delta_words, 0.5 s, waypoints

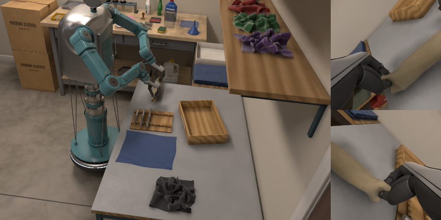R -8 1100 1647, 0 100 0, 99 0 -13, 2, tips 15 38 123, 21 55 125, 4 56 125. L 20 1101 1857, 0 100 0, -99 0 13, 0, tips 13 -42 122, 22 -54 126, 4 -46 122. Base. Camera 1960, 4 59 80, 100 -6 0

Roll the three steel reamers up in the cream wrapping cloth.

R left 15 down 12 away 2 tipaway 0 close 2t504530486i499479490m501489495 L left 16 down 12 away 2 tipaway 0t505474487i497524488m500504498 B500499500
